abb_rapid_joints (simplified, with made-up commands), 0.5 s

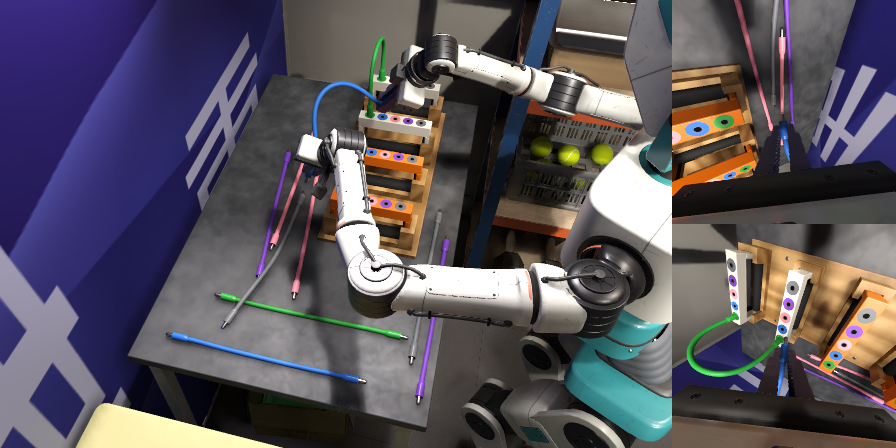R joints 75 2 -53 67 30 -95 5, 678 -44 202, 56 -6 -83, -51 75 -41, 13. L joints 86 40 -86 83 70 -56 -10, 685 188 151, 59 -21 -78, 71 59 38, 13. Torso joints 300. Base. Camera -21 848 1120, 44 -46 -77, -72 -69 0
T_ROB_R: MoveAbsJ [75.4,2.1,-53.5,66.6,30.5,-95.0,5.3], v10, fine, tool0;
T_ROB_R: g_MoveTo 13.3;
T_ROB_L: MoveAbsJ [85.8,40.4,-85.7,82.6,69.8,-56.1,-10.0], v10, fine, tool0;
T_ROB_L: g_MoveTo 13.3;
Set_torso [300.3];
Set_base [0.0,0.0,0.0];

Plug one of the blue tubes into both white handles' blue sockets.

T_ROB_R: MoveAbsJ [75.7,1.3,-53.7,65.4,30.3,-94.8,5.3], v150, fine, tool0;
T_ROB_R: g_MoveTo 0.3;
T_ROB_L: MoveAbsJ [85.7,40.8,-85.6,82.5,70.2,-55.9,-10.6], v150, fine, tool0;
T_ROB_L: g_MoveTo 0.3;
Set_base [-40.2,1.7,-5.0];
